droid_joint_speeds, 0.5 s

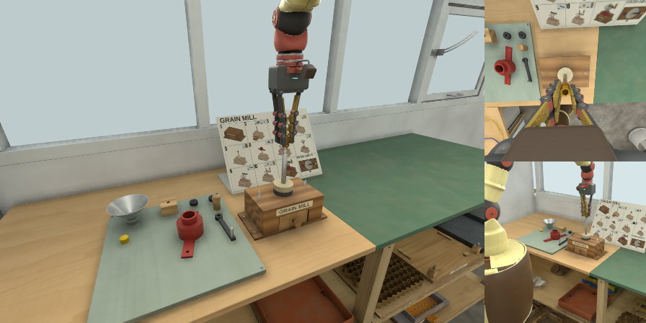R joints 31 27 17 82 0 54 -10, 586 -330 251, -1 0 -100, -35 -94 0, 19. Torso joints 342. Base. Camera 231 163 428, 68 -63 -38, -69 -73 -2

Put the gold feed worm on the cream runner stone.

[0.00, 0.01, 0.02, 0.01, 0.00, -0.04, 0.00, 1.00, 0.000, 0.000, 0.000, 0.000]
